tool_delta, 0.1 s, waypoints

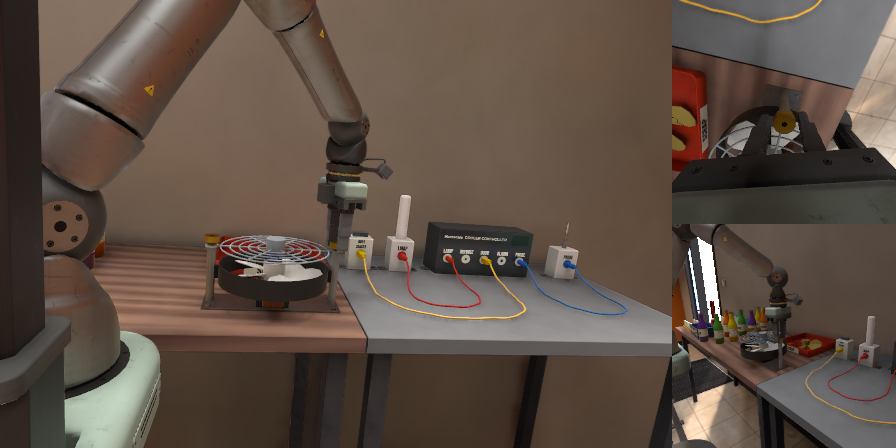R 21 200 881, 0 100 0, 46 0 -89, 35. Base. Camera 1130, 2 18 98, 100 -9 0

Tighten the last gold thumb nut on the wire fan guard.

R500501500500501501465 B500501500
